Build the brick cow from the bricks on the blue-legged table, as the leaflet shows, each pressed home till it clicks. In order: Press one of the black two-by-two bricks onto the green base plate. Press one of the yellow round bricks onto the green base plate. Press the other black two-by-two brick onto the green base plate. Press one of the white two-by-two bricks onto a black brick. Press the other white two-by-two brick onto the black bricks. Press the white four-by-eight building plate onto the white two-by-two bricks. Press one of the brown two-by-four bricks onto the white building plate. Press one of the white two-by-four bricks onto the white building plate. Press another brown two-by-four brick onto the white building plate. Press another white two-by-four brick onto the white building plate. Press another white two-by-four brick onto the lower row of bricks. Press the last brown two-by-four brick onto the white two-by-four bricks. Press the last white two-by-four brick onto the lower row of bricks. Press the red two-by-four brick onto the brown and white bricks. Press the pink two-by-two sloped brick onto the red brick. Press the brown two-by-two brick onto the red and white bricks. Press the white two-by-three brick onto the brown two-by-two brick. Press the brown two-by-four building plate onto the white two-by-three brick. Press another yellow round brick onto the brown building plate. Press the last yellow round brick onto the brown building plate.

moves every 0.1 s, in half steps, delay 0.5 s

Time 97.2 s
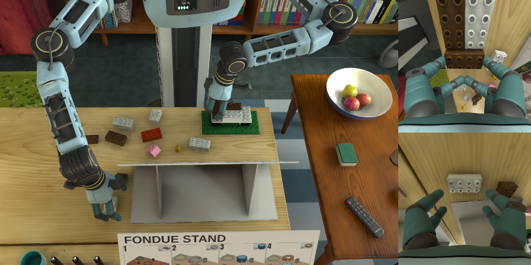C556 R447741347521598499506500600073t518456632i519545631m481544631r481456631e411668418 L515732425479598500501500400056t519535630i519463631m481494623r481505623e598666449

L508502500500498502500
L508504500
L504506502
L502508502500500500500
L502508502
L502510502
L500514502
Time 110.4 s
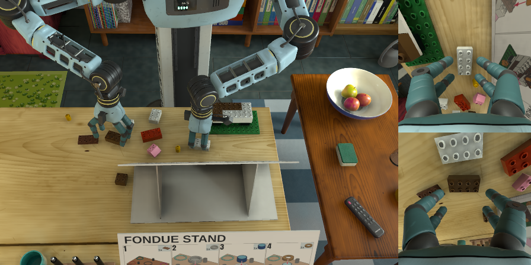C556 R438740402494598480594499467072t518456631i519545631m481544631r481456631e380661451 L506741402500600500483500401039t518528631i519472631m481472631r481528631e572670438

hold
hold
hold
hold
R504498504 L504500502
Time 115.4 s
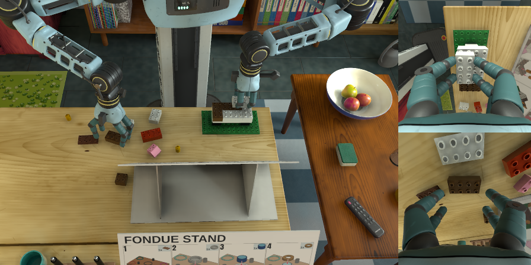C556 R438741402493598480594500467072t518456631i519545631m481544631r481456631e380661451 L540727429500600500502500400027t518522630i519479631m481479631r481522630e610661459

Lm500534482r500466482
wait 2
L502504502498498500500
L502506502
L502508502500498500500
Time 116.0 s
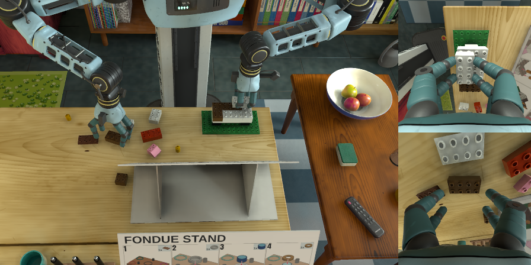C556 R438741402493598480594500467072t518456631i519545631m481544631r481456631e380661451 L540727429500600500502500400025t518521630i519479631m481479630r481521630e610661459

L502506502500498500500
L502508502
L500508502
L500510502
L502514502
L502518500
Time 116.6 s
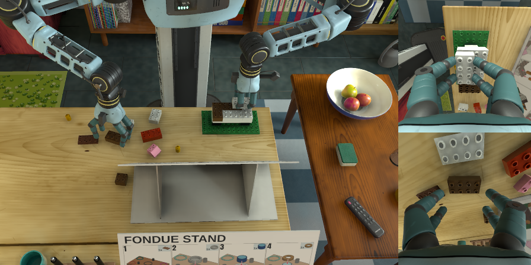C556 R438741402493598480594500467072t518456631i519545631m481544631r481456631e380661451 L541728429500600500503500400025t518521630i519479631m481479630r481520630e610661459

L502522500
L504524500
L504524500
L504522500
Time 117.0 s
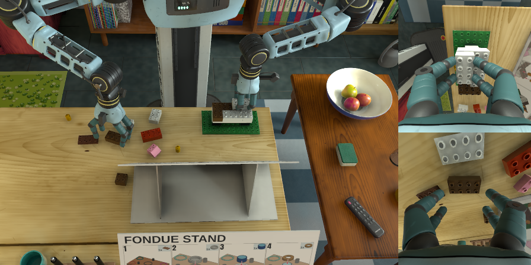C556 R438741402493598480594500467072t518456631i519545631m481544631r481456631e380661451 L541730429500600500503500400025t518521630i519480631m481479630r481520630e610662459

hold
hold
R502512498 L502510500t500483494i500529487m500528488r500473488
R500526496 L502500502t500489496i500520492m500519493r500482493
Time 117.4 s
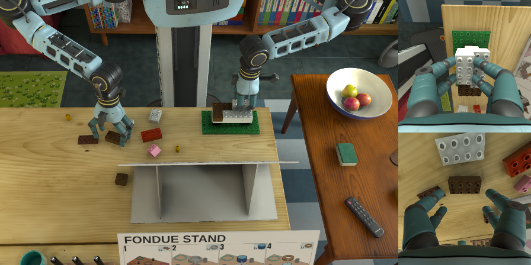C556 R438741403494598480594500467072t518456631i519545631m481544631r481456631e380661450 L541731429500600499503499400025t518520629i519479631m481479630r481520630e610663459

R500532496 L502500502t500496499i500507498m500507498r500494498
R500526500 L502500502t500501500i500499500m500499500r500501500
R500516502 Lt500503500i500497500m500497500r500503500
R502510502t500506500i500494500m500495500r500506500 Lt500503500i500497500m500497500r500503500
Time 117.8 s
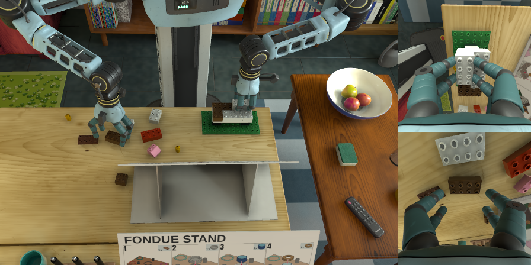C556 R438741403494598480594500467072t518456631i519545631m481544631r481456631e380661450 L541731429500600500503500400025t518520629i519480630m481479630r481520630e610663460

Rt500511500i500488500m500489500r500511500
Rt500506500i500493500m500494500r500506500 Li500497500r500502500
Rt500503500i500495500m500494500r500506500 Lt500502500i500497500m500498500r500503500
R500498504t500506499i500490499m500492499r500508499 Lt500502501m500498500r500503501
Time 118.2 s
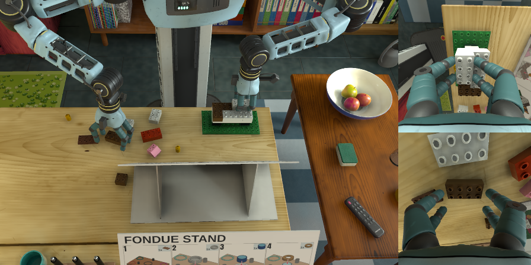C556 R438746402493598480594500467072t518456631i519545631m481544631r481456631e381662449 L541730429500600500503500400029t518522630i519478631m481477630r481522630e610663460

Rr500508499 Lt500503501
Rt500509499i500487499m500491499r500509499 L500498502i500499500m500498501r500502501
R500490502r500507499 L500490502
R504476502 L504478502t500507500i500493500m500493500r500507500
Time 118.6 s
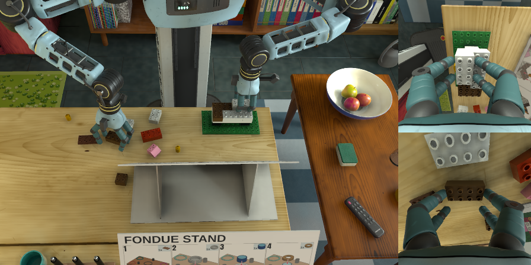C556 R438747402493598480594500467061t518462631i519539631m481537631r481464631e381662448 L541731429500600500503500400034t518525630i519475631m481475630r481525630e610663460

R520448503 L526458497500504504500t500508500i500491500m500492500r500508500
R540422506e507484482 L554444490500508506500
R575412513500496502500 L593456482500512510500
R605416516500490502500 L623480475501516514500r500502500
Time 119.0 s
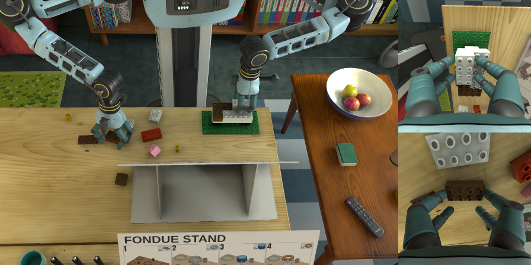C556 R438747402493598480594500467059t518464631i519539631m481528630r481472630e381662449 L541730429500600500503500400039t518527631i519473631m481473631r481528631e610663460

R627432521500486500500 L643506472501518516500
R637446520500484500500 L645522470501518516500m500499500
R641458522500484500500e603482388 L637532472501518514500
R645466522500484500500e620480393 L619538475501518514500
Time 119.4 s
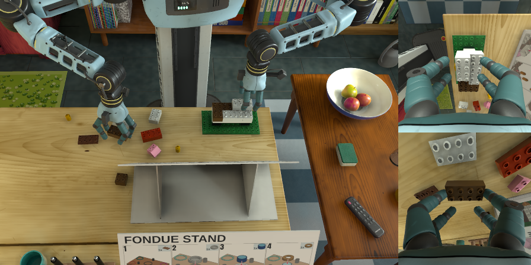C556 R442737402494598480594499467059t518464631i519539631m481526630r481475630e381661449 L546723428498600500500500400054t518535631i519465631m481466631r481534631e613660463

R647470522500484498500e630484404 L591542482501518512500
R647474524500484498500e635490420 L564542489501514512500
R647474524500484498500e639488436 L536530494500510506500
R647476524500484498500 L516520499
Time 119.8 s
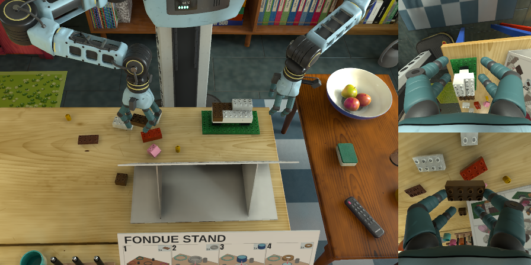C556 R463726405494598480597500475059t518464631i519539631m481526630r481475630e391658434 L569724423488599501490500400055t518535631i519464631m481465631r481535631e622660480

R647476524500484498500
R647478524500484498500
R647486524500484496500
R645496522500484496500e636506506
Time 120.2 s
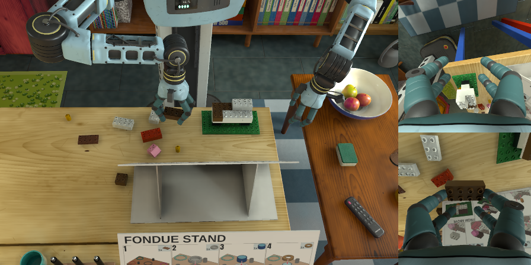C556 R488721409496598479599501484059t518464631i519539631m481526630r481475630e412655416 L584731419480598504481500402055t518535631i519464631m481464631r481535631e624661486

R633514520500486496500e623510515
R615530517500488498500
R581544513
R548548506500494496500
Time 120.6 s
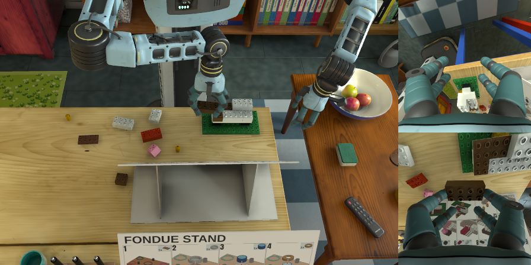C556 R514717412497598479600502493059t518464631i519539631m481526630r481475630e438654409 L586733419480598504479500402055t518535631i519464631m481464631r481535631e624662486

R522540501
R508526500
hold
hold
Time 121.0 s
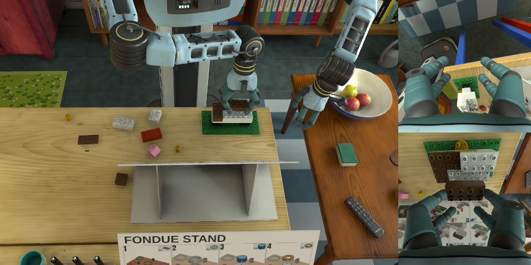C556 R536720416499598479600502500059t518464631i519539631m481526630r481476630e460656411 L586733419480598504479500402055t518535631i519464631m481464631r481535631e624662486

L498500502
hold
hold
hold
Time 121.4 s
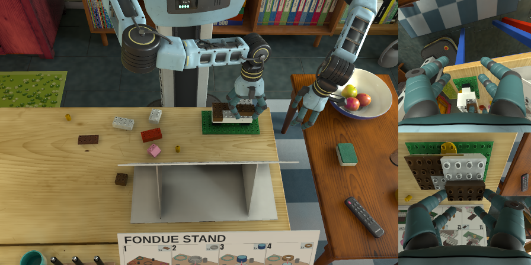C556 R541726416500598479600500502059t518464631i519539631m481526630r481476630e467660413 L586733419480598504479500402055t518535631i519464631m481464631r481535631e624662486

hold
R496500500
R494500500 L494498500
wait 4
Rt500517497i500474495m500487496r500512497
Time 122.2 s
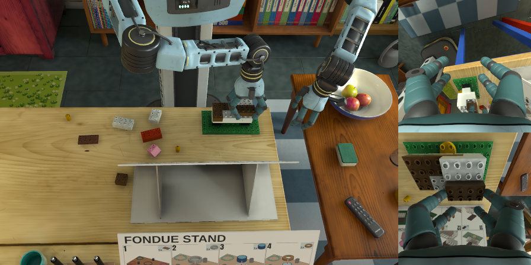C556 R541726416501598479600500502059t518464631i519539631m481526630r481476630e466660413 L586733419480598504479500402055t518535631i519464631m481464631r481535631e624662486

R498502500t500528493i500458486m500471488r500528489
Rt500535488i500448477m500463480r500536481
Rm500473485r500527485
R496500502t501538486i500444473m500482489r500519488
Rr500518489
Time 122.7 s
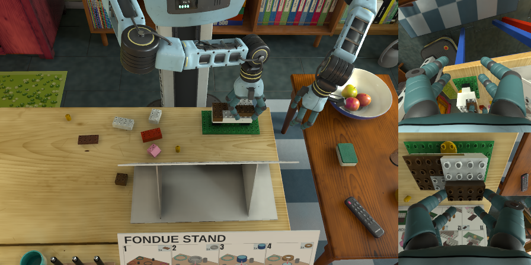C556 R541726416501598479600500502059t518464631i519539631m481526630r481476630e466660413 L585733419480598504479500402055t518535631i519464631m481464631r481535631e624662486

Rt501537487
hold
hold
R496500504
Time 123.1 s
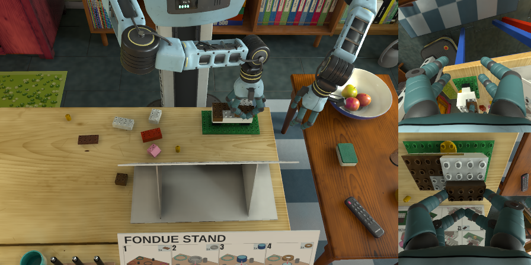C556 R541727416501598479600500502056t518466630i519538631m481505623r481495623e466660413 L585733419480598504479500402055t518535631i519464631m481464631r481535631e624662486

R494500508
R494502506
R496504504
R498506502
R498508502
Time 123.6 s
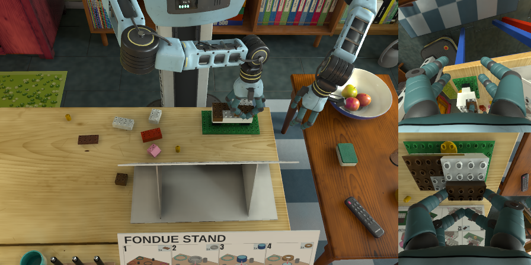C556 R541727416501598479600500502056t519466630i519538631m481506623r481495624e466660413 L585733419480598504479500402055t518535631i519464631m481464631r481535631e624662486

R496512502
R496514502
R496518502
R494522502t499537487i501445474m500482489
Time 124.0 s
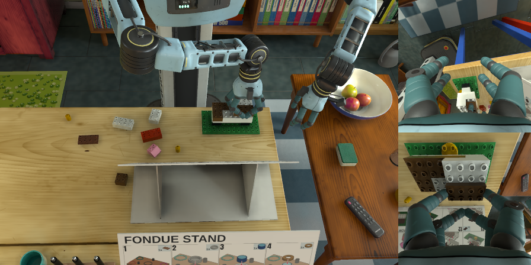C556 R540727417501598479600500502056t519466630i519538631m481506623r481495624e466661413 L585733419480598504479500402055t518535631i519464631m481464631r481535631e624662486

R494524500
R494524500
R496520500
hold
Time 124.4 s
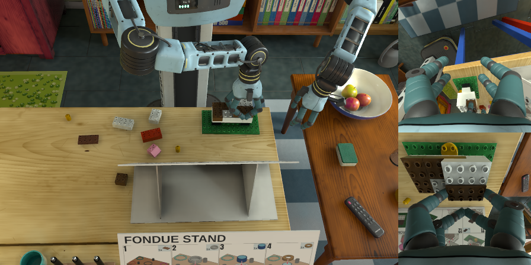C556 R540729417501598479600500503056t519466630i519538631m481506623r481495624e466661413 L585733419480598504479500402055t518535631i519464631m481464631r481535631e624662486

hold
R498510500
R500500502t501529492i500455485m500486492r500514492
Rt500510498i500483498m500495497r500505497
